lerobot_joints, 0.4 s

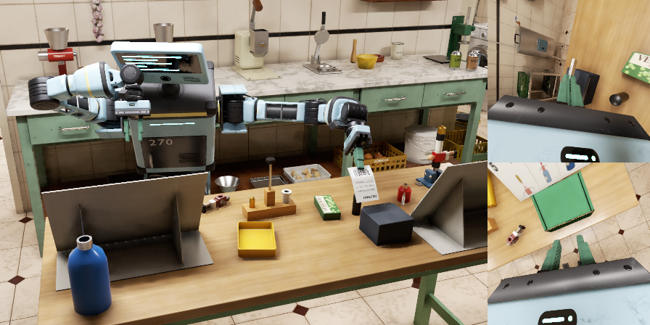R joints 156 35 -82 119 -81 98 86, 454 -121 236, 42 -1 -91, -2 -100 0, 31. L joints 128 72 -74 70 96 -54 -93, 674 583 195, 81 -12 -57, -58 -11 -80, 0. Torso joints 274. Base. Camera 2081 55 826, -91 11 -39, 11 99 0
{"right_j1.pos": 156.0, "right_j2.pos": 35.1, "right_j3.pos": -82.3, "right_j4.pos": 119.1, "right_j5.pos": -80.7, "right_j6.pos": 97.9, "right_j7.pos": 85.7, "right_grip.pos": 28, "left_j1.pos": 127.8, "left_j2.pos": 72.4, "left_j3.pos": -73.9, "left_j4.pos": 69.8, "left_j5.pos": 96.1, "left_j6.pos": -53.7, "left_j7.pos": -92.8, "left_grip.pos": 0, "t1.pos": 273.8, "forward.pos": 0.0, "left.pos": 0.0, "turn_left.pos": 0.0}

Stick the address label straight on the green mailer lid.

{"right_j1.pos": 155.9, "right_j2.pos": 35.1, "right_j3.pos": -82.4, "right_j4.pos": 119.1, "right_j5.pos": -80.7, "right_j6.pos": 97.8, "right_j7.pos": 85.7, "right_grip.pos": 28, "left_j1.pos": 135.4, "left_j2.pos": 73.5, "left_j3.pos": -75.2, "left_j4.pos": 83.4, "left_j5.pos": 88.7, "left_j6.pos": -56.1, "left_j7.pos": -78.5, "left_grip.pos": 0, "t1.pos": 274.0, "forward.pos": 0.1, "left.pos": 0.0, "turn_left.pos": 0.0}
